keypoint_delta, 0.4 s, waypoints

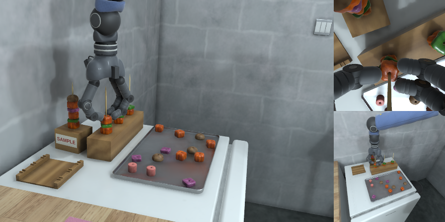R -151 312 871, 1 100 1, 70 -1 71, 18, tips 0 -22 159, 15 19 161, -15 19 160. Base. Camera 419, 2 31 95, 100 -6 0

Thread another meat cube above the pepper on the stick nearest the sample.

R500500500503500504497500497t500499500i500501500m500501500 B500500500
